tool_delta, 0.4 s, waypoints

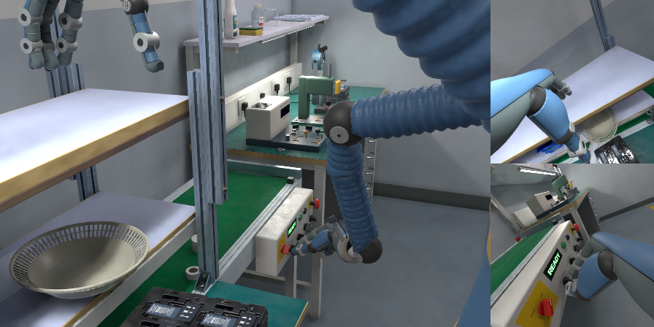R 169 851 1475, -77 53 37, 44 1 90, 11, tips 27 49 198, 30 100 200, 11 71 105, -19 67 95. L -229 113 807, 0 100 0, 92 0 -39, 154, tips 26 17 196, 37 -167 198, 7 -168 200, -22 -169 194. Camera 1509, -1 35 94, 100 2 0

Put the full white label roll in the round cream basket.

R540480424514490485548t500466500i496534500m500497511r501497511 L500500500500500500500
